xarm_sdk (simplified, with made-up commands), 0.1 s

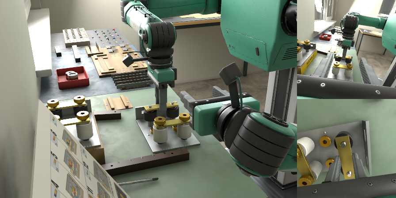R 530 142 72, 0 1 -100, -10 -100 -1, 25. L 569 437 230, -10 -99 -5, -100 10 1, 58. Base. Camera 879 964 504, -32 -85 -42, -93 37 -3
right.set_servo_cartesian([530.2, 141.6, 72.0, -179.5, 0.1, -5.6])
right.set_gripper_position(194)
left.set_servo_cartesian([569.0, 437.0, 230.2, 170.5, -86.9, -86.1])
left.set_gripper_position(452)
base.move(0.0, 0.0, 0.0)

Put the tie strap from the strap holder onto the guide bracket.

right.set_servo_cartesian([530.1, 141.5, 70.0, -179.5, 0.1, -5.6])
right.set_gripper_position(129)
left.set_servo_cartesian([568.9, 437.1, 230.3, 170.6, -86.9, -86.2])
base.move(0.2, 0.1, 0.0)
